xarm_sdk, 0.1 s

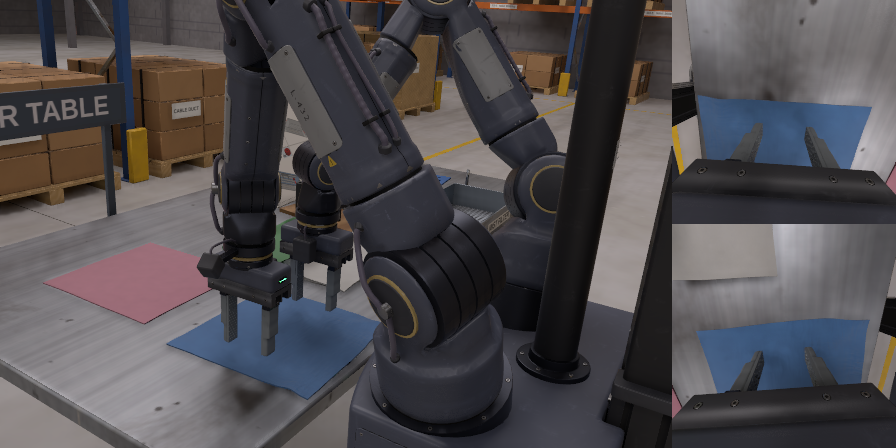R 363 -39 34, 0 0 -100, -100 -4 0, 55. L 358 131 35, 0 0 -100, 100 3 0, 56. Base. Camera -159 743 491, 50 -80 -33, -84 -54 5
right.set_servo_cartesian([363.4, -39.0, 33.8, -180.0, 0.0, -87.9])
right.set_gripper_position(423)
left.set_servo_cartesian([357.9, 130.8, 34.6, -179.8, 0.0, 91.9])
left.set_gripper_position(436)
base.move(0.0, 0.0, 0.0)

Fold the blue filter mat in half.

right.set_servo_cartesian([361.2, -37.4, 21.8, -179.8, 0.1, -87.9])
left.set_servo_cartesian([354.1, 131.9, 21.7, -180.2, 0.0, 92.3])
base.move(0.0, -0.1, 0.0)
